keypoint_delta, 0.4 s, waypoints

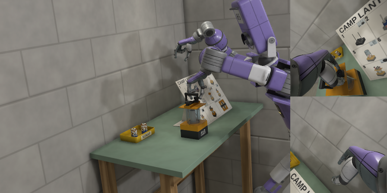R 181 263 1987, -32 94 12, -88 -34 33, 28, tips 16 17 124, 15 77 126, 6 44 74, -10 40 66. L 219 446 1742, -5 99 -16, 95 0 -30, 18, tips 16 -24 124, 15 -69 125, 7 -44 71, -10 -40 62. Base. Camera 643, -2 23 97, 99 11 0

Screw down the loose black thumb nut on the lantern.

R500500500495498502503501499t500500500i500500500m500500500r500500500 L493500501505500512528500482t499489500i500509500m500501503r500500504
